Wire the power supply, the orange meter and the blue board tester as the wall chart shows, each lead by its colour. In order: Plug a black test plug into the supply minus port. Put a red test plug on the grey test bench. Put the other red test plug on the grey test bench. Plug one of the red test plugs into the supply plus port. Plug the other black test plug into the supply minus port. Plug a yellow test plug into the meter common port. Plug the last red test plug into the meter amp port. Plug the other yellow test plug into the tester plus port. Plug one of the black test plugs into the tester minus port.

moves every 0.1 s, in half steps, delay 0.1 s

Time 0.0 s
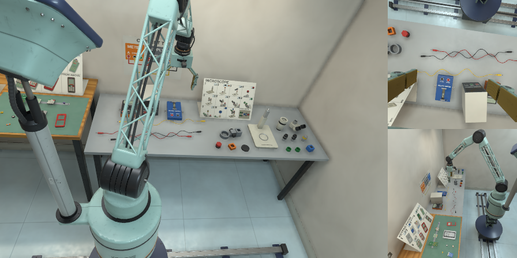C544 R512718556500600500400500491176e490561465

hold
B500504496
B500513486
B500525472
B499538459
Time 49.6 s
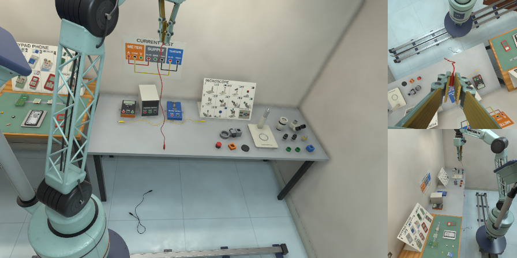C544 R483624518498600493409501541011e439570418

B500500578
B500500573
B500500566
B500500558
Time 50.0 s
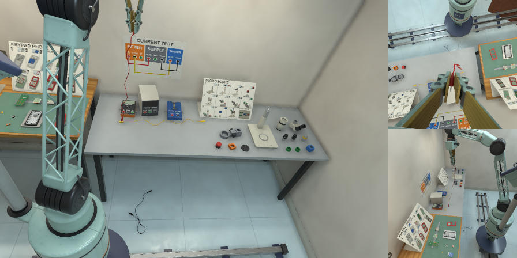C544 R447624530500600493402502520011e426570423

B500500550
B500500541
B500500530
B500500518
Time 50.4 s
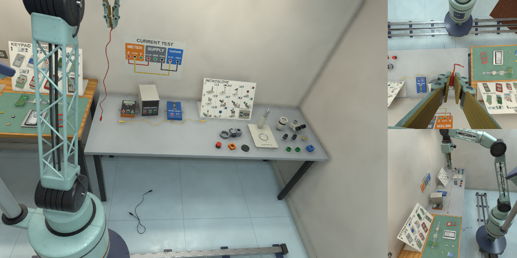C544 R424624533501600493400501507011e416570424

hold
hold
R500500500500500500500 B500500500
hold
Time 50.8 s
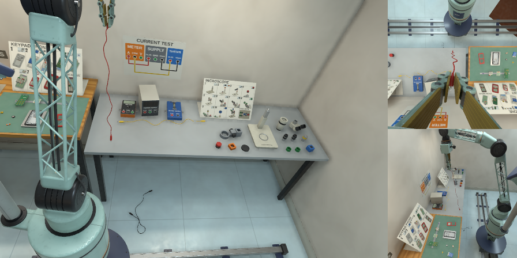C544 R420624533500600494400500505011e414570424

hold
hold
hold
hold
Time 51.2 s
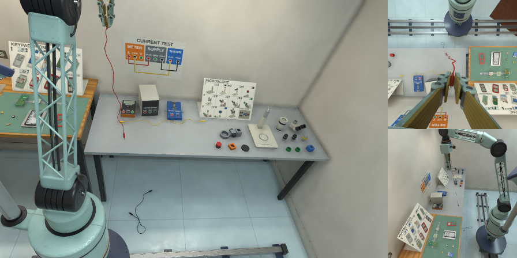C544 R420624533501600494400501504011e414570424

hold
hold
hold
hold
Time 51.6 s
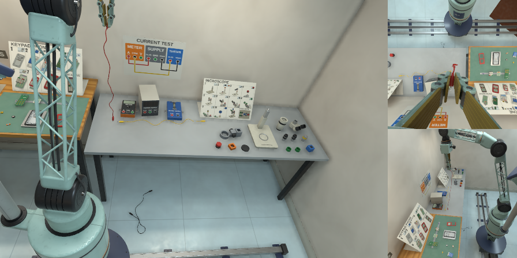C544 R420624533501600494400501504011e414570424

hold
hold
hold
hold
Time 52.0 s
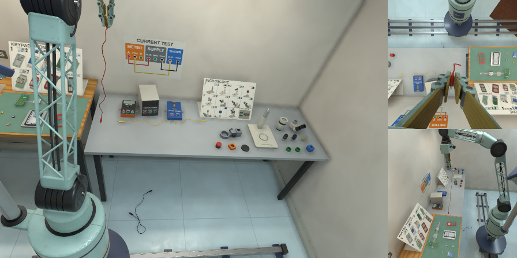C544 R420624533501600494400501504011e414570424

hold
hold
hold
hold
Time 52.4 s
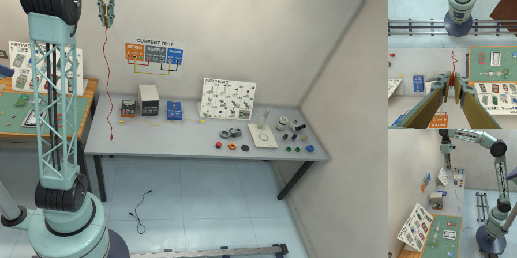C544 R420624533501600494400501504011e414570424

R500506500
R503516501498500501500
R504532500496500500500
R507548501496502500500
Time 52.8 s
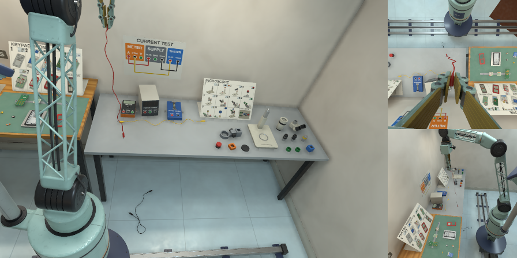C544 R420626533500600493400501504011e414570424

R514566501493502499500
R524578502493504499500
R539586504493506499500
R551588501495506498500
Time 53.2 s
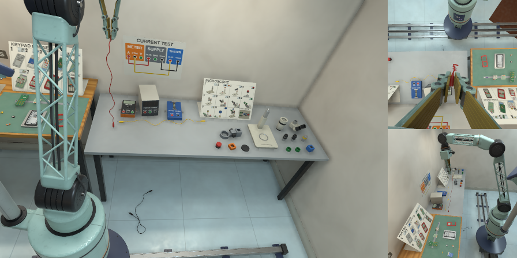C544 R424641534500599487400501507011e415571427

R563586502495508498500
R567582501495508496500
R573576500497510495500
R575574499497510495500
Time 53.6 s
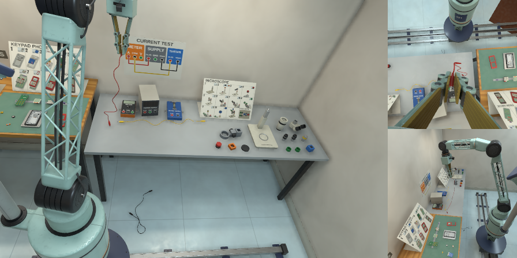C544 R437659534500598482401502512011e420573431

R578574500498508497500
R576574501498508497500
R576574501497508495500
R574576502497506495500
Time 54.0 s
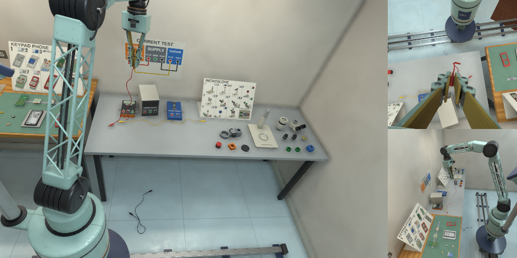C544 R453675534499598479402503519011e427575437

R574576502495506496500
R574576502495506496500
R573576503495506496500
R573578503495504496500
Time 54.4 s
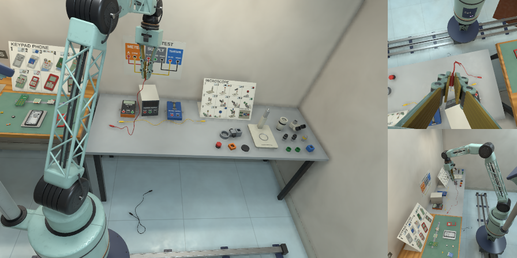C544 R467689534499597476403505523011e434580444

R573578503495504496500
R574578505495504496500
R574578505494502497500
R572580506494500497500
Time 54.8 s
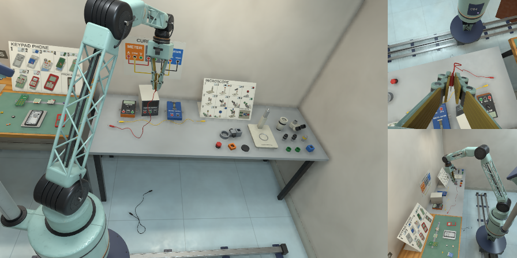C544 R484707535499596471404507527011e443588454

R571582504494496497500
R571582504494492497500
R568582508495488498500
R567582509495486498500
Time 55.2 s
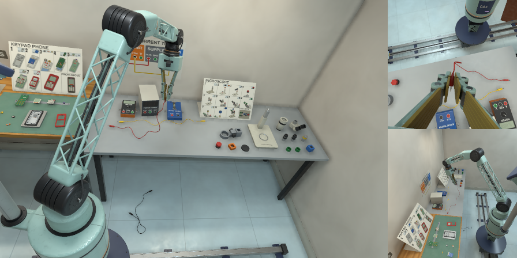C544 R497722536499594466403508525011e454598464

R567582509495482498500
R566584511495480498500
R564586512493478499500
R562588513493478499500
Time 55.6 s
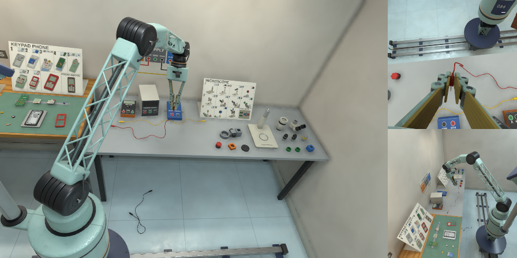C544 R512742538502592460401507512011e463610475

R559590515493476499500
R555590520496476500500
R549592526496476500500
R542594529496476500500
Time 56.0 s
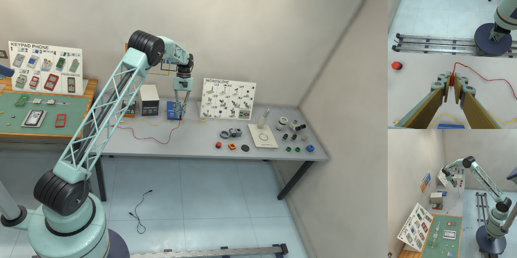C544 R523758540506589456400505498011e471626485

R531596535496476500500
R521594541496478500500
R508588546497480499500
R498584545500484500500
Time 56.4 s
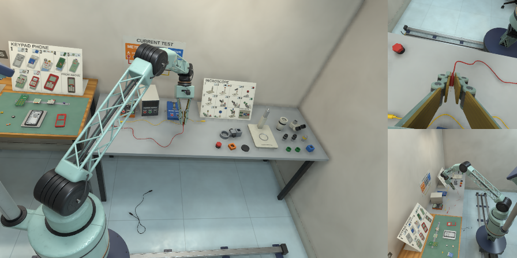C544 R530780548511587452402501481011e476644496

R494574538502488499500
R494566531502492499500
R497552523
R497542515502496499500
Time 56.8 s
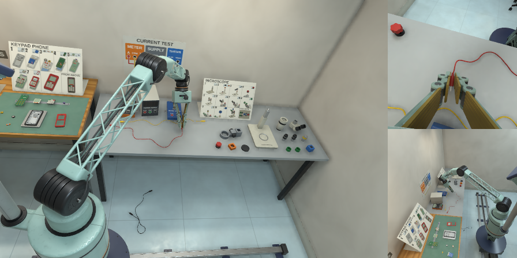C544 R530795555514586451403501474011e475659504

R497528511
R497520506
R499508503
R501504502501500502500
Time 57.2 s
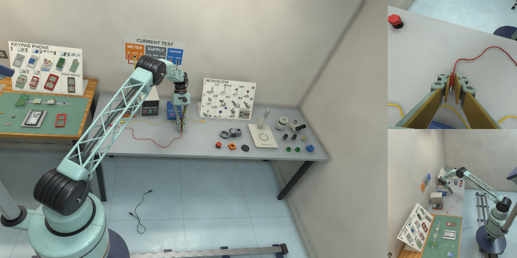C544 R529800557515586452404501473011e475664507

hold
hold
hold
R500504500
R500506500500500500515
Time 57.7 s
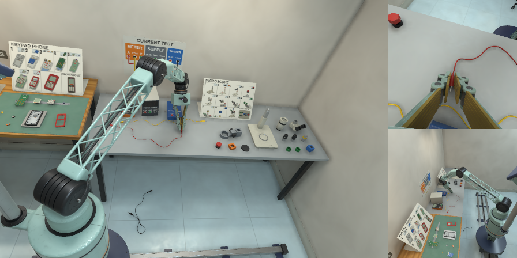C544 R529801557514587452404501473011e476664507

R500506500
hold
hold
hold
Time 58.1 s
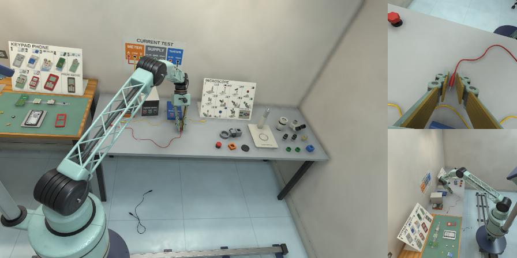C544 R529802557514587452404501473025e476665507

hold
hold
R500490500
R500480500502500499500
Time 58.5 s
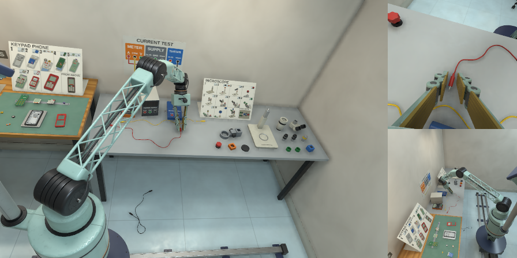C544 R529802557514587452404501473026e476665507

R499470498512504500500
R501466497520510503500
R502470492533518507500
R505482493543526511500
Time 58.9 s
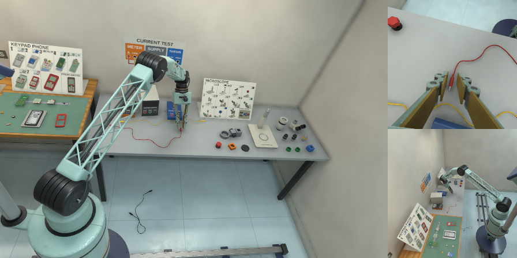C544 R529796557512591460403503477026e476657503

R505486488547534510500
R504492491545538511500
R501492490543542511500
R504492491540544510500
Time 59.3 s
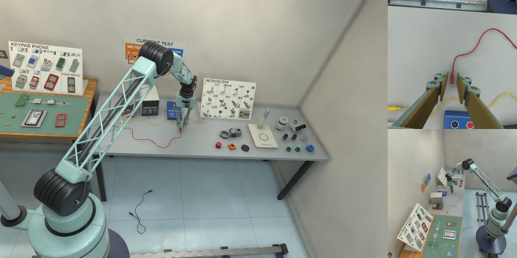C544 R530794555500599487400501501026e482637489

R503492489534546511500
R504494491529550511500
R502498492526552513500
R502496492522552515500
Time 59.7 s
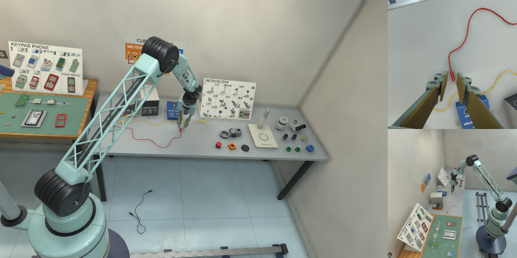C544 R530793553494599511407491534026e486626477

R502496492517552518500
R502498495515552519500
R502500495512550518500
R501500493511550519500
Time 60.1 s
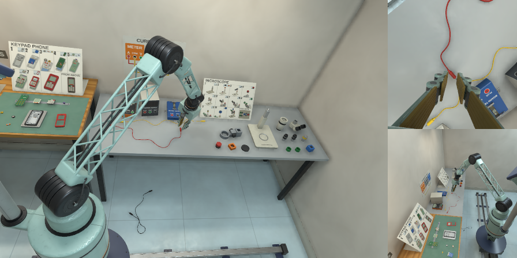C544 R531792552491597524424478561026e490622470

R501500493511552519500
R502500495509552520500
R500500496509550520500
R500500496508550523500
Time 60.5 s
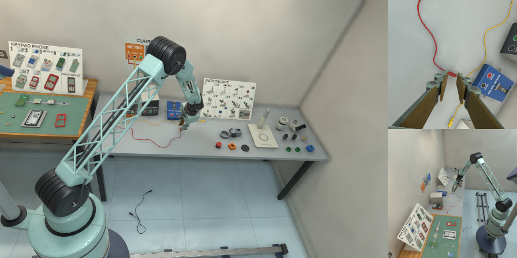C544 R531792551489593535460463584026e493620466

R499498494508550523500
R501500497506550524500
R500500496507550526500
R500498496507548526500
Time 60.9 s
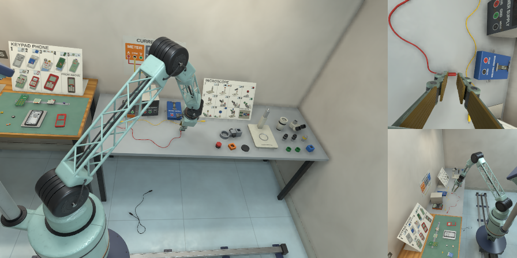C544 R530792550489590543494456590026e495619463

R500500496507546528500
R501500497508546530500
R502502495509544532500
R499500494510544534500
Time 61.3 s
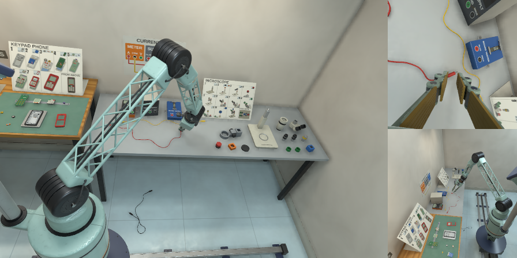C544 R531792549488585552539456581026e498620461

R502500495511542535500
R500502496512542534500
R500502496512540534500
R500502496513540536500
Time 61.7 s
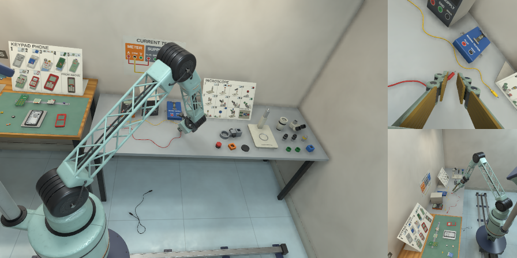C544 R531792548486577562572464560026e503621458

R502504495514540538500
R500502496516538537500
R499502494515538535500
R497502495514536533500
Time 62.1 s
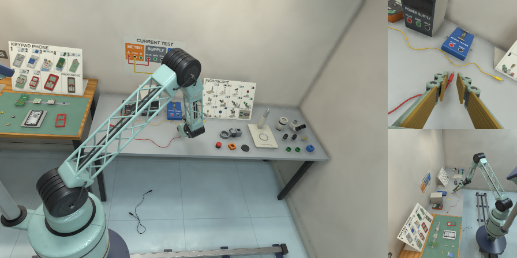C544 R531793547486569571591480537026e508625456

R498504497513528527500
R499504498511520519500
R500502500507512512500
R499500498504506507500
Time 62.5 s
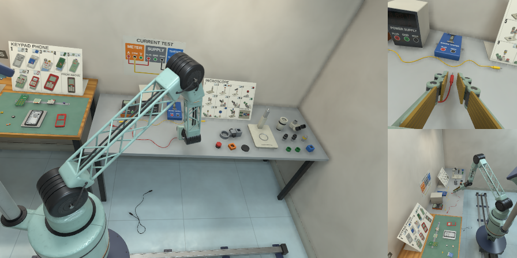C544 R530793546490560580599498514026e512629456

hold
hold
hold
R499518514500500500500
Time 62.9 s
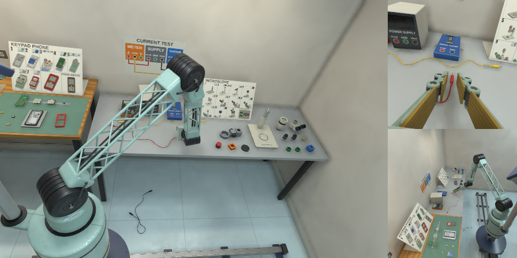C544 R530793546490559580599500512026e513630456

R499534526
R499542531
R499532523500502500500
R500524516
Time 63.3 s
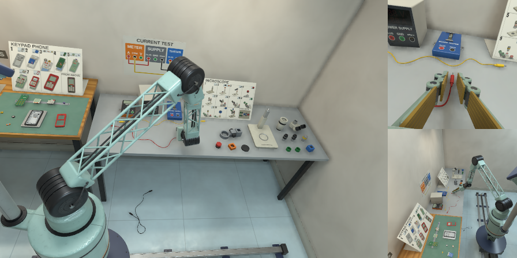C544 R530799551490559580599500512026e514635460

R499514510
R500504504
hold
hold
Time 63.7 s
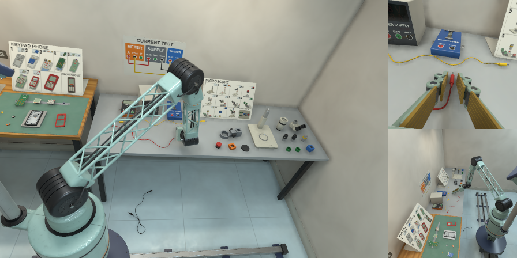C544 R530802553490559580599500512026e514639463

hold
R500500500500500500474
hold
hold
hold
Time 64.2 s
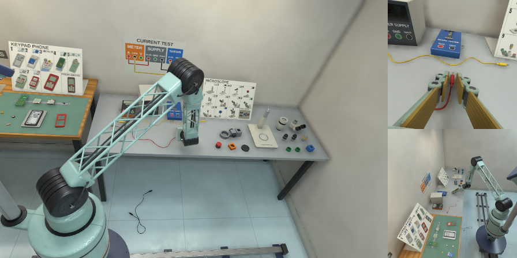C544 R530802553491559580599500512014e514639463

hold
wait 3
R500486500
R498466501
R483436503
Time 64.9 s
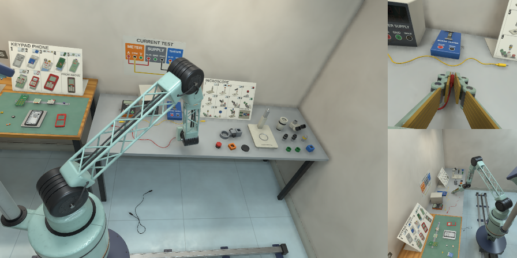C544 R530800553491559580599500512011e514638463

R462420505500498500500
R428434511500494500500
R400464517500492500500
R382494522500492500500
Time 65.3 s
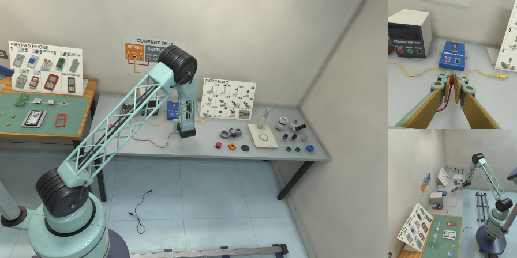C544 R520787554490559580599499513011e505625460

R376508519501492502500
R377520521501490502500
R379522522501488502500
R383522524499490503500
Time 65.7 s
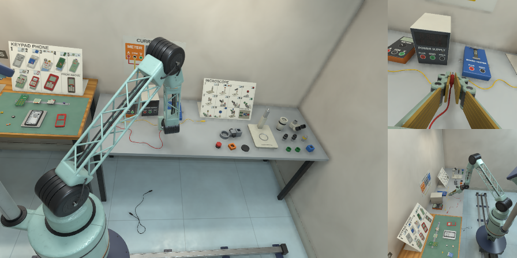C544 R494789558486559580598499518011e492623469

R386522525499490503500
R398520530501490502500
R415516532500492500500
R441510533501494502500
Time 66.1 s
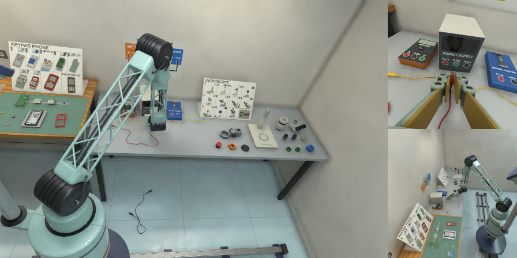C544 R472793564481559579597499524011e480626480

R465506531
R485502522
R494500510500498500500
hold
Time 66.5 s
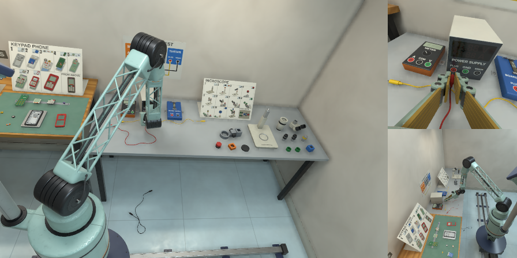C544 R465794569479559578597500526011e474628486

hold
R501500502
hold
hold
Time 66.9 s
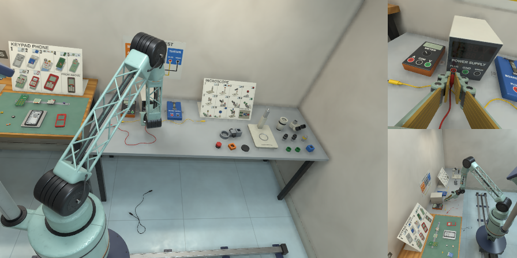C544 R465794569479559578597500526011e473628486

hold
R499498503
R501498506500498500500
R500498509
R500500509
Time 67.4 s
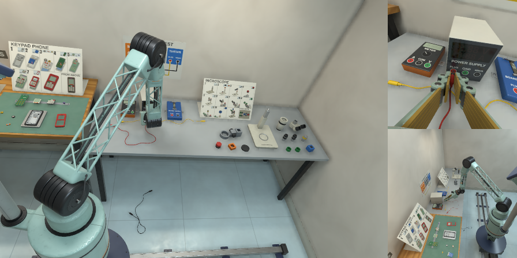C544 R465794570479559578596499527011e473628486

R498500508
R496500509
R497498511
R496498514
